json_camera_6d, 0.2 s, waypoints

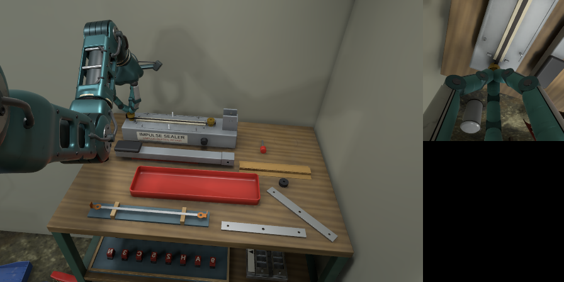R -239 -100 862, -3 77 63, -21 61 -76, 0, tips 0 -8 153, 6 4 153, -7 4 153. Base. Camera 574, 4 -78 -63
{"arm": {"position": [-0.239, -0.100, 0.862], "rotation": [0.977, 0.159, -0.141, -0.209, 0.613, -0.762], "gripper": 0.000, "thumb": [0.000, -0.008, 0.153], "index": [0.006, 0.004, 0.153], "middle": [-0.007, 0.004, 0.153]}, "base": [0.000, 0.000, 0.000]}

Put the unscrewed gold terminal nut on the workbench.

{"arm": {"position": [-0.239, -0.100, 0.863], "rotation": [0.942, 0.237, -0.239, -0.335, 0.587, -0.737], "gripper": 0.015, "thumb": [0.000, -0.019, 0.152], "index": [0.016, 0.010, 0.152], "middle": [-0.016, 0.009, 0.152]}, "base": [0.000, 0.000, 0.000]}
